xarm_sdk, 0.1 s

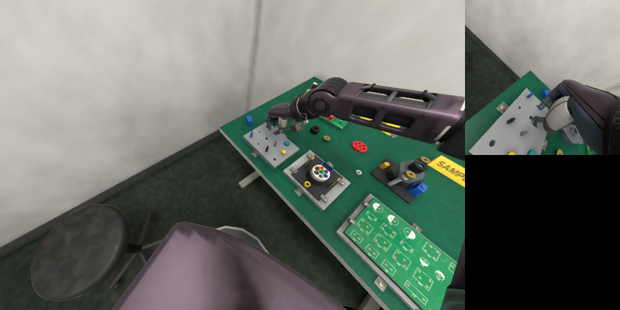R 483 96 863, 0 0 -100, 34 94 0, 7, tips 13 25 104, 13 53 106, 6 37 62, -8 33 56, -18 33 50. Base. Camera 111 34 1254, 47 28 -84, 51 -86 0
arm.set_servo_cartesian([482.7, 96.0, 863.5, -179.8, -0.1, 160.4])
arm.set_gripper_position(74)
arm.move_thumb(12.8, 25.4, 104.2)
arm.move_index(12.8, 53.1, 105.6)
arm.move_middle(5.7, 36.9, 62.2)
arm.move_ring(-8.4, 33.5, 55.6)
arm.move_little(-17.6, 32.5, 49.8)
base.move(0.0, 0.0, 0.0)

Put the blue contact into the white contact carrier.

arm.set_servo_cartesian([490.0, 147.7, 855.1, -180.2, 0.2, 170.4])
arm.set_gripper_position(79)
arm.move_thumb(12.9, 25.4, 104.3)
arm.move_index(12.6, 54.0, 105.8)
arm.move_middle(5.7, 36.9, 62.3)
arm.move_ring(-8.4, 33.4, 55.6)
arm.move_little(-18.1, 32.6, 49.3)
